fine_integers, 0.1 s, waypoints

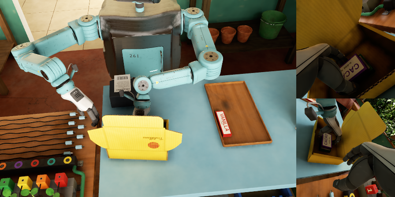R 538 -227 1012, 0 0 -100, 67 74 0, 57, tips 15 11 124, 21 83 126, 4 83 125. L 566 -44 897, 0 0 -100, -99 13 0, 64, tips 15 -7 125, 21 -86 125, 4 -86 125. Base. Camera 1199 -13 1796, -68 2 -73, 7 100 -4
53795,-22680,101151,11271,29299,9,5665,1514,1119,12434,2116,8297,12559,396,8271,12520,56640,-4352,89727,-20660,23650,-39,6405,1504,-716,12454,2133,-8613,12540,389,-8628,12543,0,0,0

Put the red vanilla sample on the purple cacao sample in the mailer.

53815,-22669,101145,11273,29299,8,5756,1513,1155,12433,2122,8306,12551,394,8249,12517,56653,-4346,94190,-20659,23650,-38,7061,1504,-391,12456,2134,-8887,12540,388,-8974,12543,2,23,10
